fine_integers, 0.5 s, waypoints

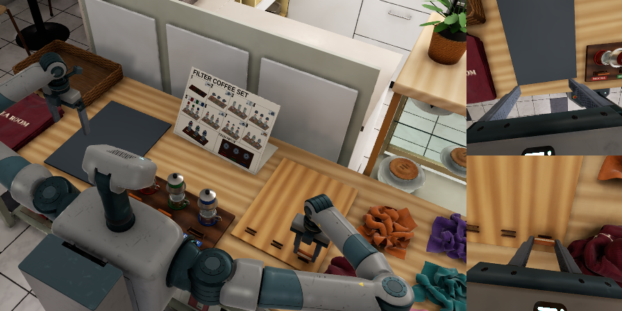R 450 -390 47, 0 0 -100, -5 -100 0, 55. L 423 542 236, 0 0 -100, 0 -100 0, 128. Base. Camera -389 -498 1381, 62 29 -73, 46 -89 3
45046,-39039,4749,-31386,844,37,5538,42262,54242,23593,31407,34,-36,12800,0,0,0

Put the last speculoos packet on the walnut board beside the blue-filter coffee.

40712,-21390,8226,-31397,841,48,5247,42257,54290,23568,31399,34,-33,12800,-5,11,4
